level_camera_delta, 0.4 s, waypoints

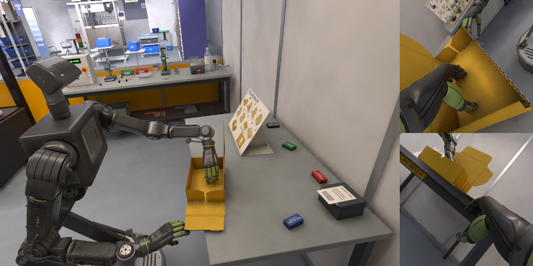R -143 807 627, 66 68 33, 58 -73 36, 60, tips 15 9 125, 21 84 125, 4 84 126, -12 84 122, -27 87 109. L -6 733 909, 10 99 -1, 8 0 100, 78, tips 15 -1 125, 21 -95 125, 4 -94 125, -12 -95 122, -27 -92 108. Base. Camera 1530, -4 47 88, 100 8 0

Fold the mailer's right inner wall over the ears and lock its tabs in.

R519472498500500500500t500500500i500500501m500500500r500500500l500501500 L498517503504500501501t500500500i500502501m500500500r500500500l499497499 B500500500
